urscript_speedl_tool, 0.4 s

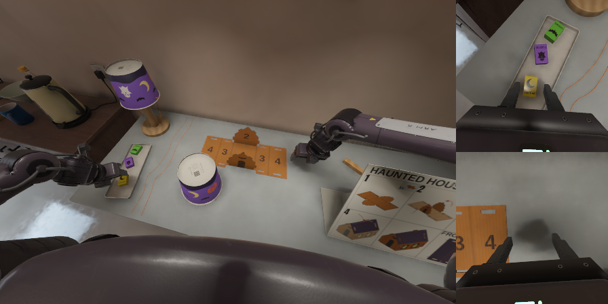R 336 576 372, 7 97 25, 99 -4 -16, 80. L -446 552 279, -14 91 40, 94 0 33, 47. Base. Camera 617, 0 81 58, 100 0 0

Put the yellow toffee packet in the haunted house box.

speedl(in_tool([0.000, 0.000, 0.000, 0.00, 0.00, 0.00]), a=5) # right
rq_move(70) # right
speedl(in_tool([-0.023, -0.005, 0.068, -0.02, -0.01, 0.05]), a=5) # left
rq_move(155) # left
set_base([0.000, 0.000, 0.000])
